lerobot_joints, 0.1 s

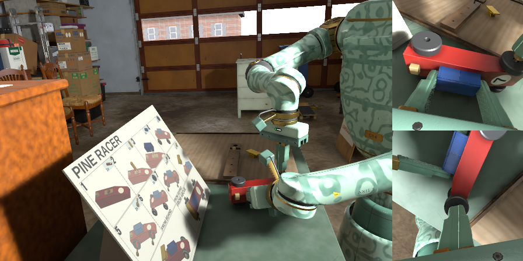R joints 79 9 -81 86 108 -117 -88, 479 -1 837, 0 -4 -100, 38 -93 3, 0. L joints 65 16 -67 46 146 -83 106, 554 22 781, -19 -85 -48, -97 23 0, 54. Torso joints 269. Base. Camera 939 605 1175, -34 -89 -30, -93 37 -6
{"right_j1.pos": 79.4, "right_j2.pos": 9.4, "right_j3.pos": -81.5, "right_j4.pos": 86.4, "right_j5.pos": 107.9, "right_j6.pos": -117.3, "right_j7.pos": -87.9, "right_grip.pos": 0, "left_j1.pos": 64.6, "left_j2.pos": 16.0, "left_j3.pos": -67.2, "left_j4.pos": 45.5, "left_j5.pos": 145.7, "left_j6.pos": -83.0, "left_j7.pos": 105.8, "left_grip.pos": 49, "t1.pos": 269.0, "forward.pos": 0.0, "left.pos": 0.0, "turn_left.pos": 0.0}

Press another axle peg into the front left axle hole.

{"right_j1.pos": 77.9, "right_j2.pos": 9.2, "right_j3.pos": -81.6, "right_j4.pos": 85.5, "right_j5.pos": 105.9, "right_j6.pos": -116.2, "right_j7.pos": -89.2, "right_grip.pos": 0, "left_j1.pos": 64.6, "left_j2.pos": 15.9, "left_j3.pos": -67.2, "left_j4.pos": 45.3, "left_j5.pos": 145.2, "left_j6.pos": -82.7, "left_j7.pos": 105.1, "left_grip.pos": 40, "t1.pos": 268.7, "forward.pos": 0.1, "left.pos": 0.0, "turn_left.pos": 0.0}
